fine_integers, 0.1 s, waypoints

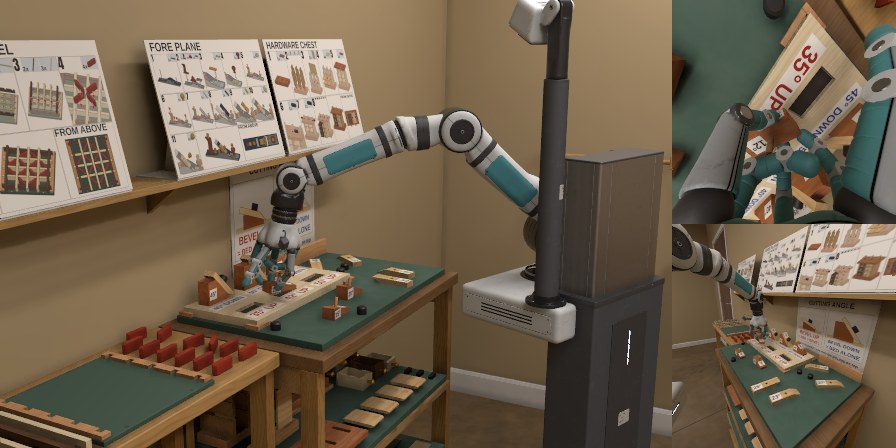R 450 565 910, 10 17 -98, 99 5 11, 33, tips 0 -23 147, 110 -35 131, 14 20 147, -15 20 147, 20 6 93. Base. Camera -1107 1687 1473, 74 -63 -22, -65 -76 0
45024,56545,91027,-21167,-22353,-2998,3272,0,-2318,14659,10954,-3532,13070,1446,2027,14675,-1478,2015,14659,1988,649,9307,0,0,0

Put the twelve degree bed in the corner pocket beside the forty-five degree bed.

45015,59305,90500,-20003,-23279,-3196,1904,0,-1349,14270,11143,-3591,12892,1344,1196,14371,-1472,1420,14485,1975,648,9309,-5,8,0
